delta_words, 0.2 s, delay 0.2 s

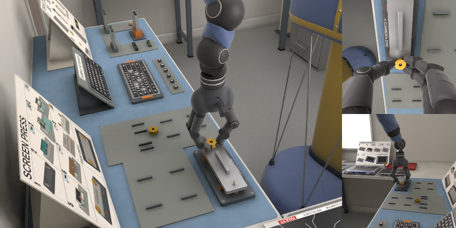R 72 646 793, 0 100 0, -98 0 -22, 20, tips 0 -21 176, 15 21 178, -15 22 178. Camera 703, -4 57 82, 100 7 0

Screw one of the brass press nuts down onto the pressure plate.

R left 1 near 3 cw 49 close 16t500515494i500488497m500486496
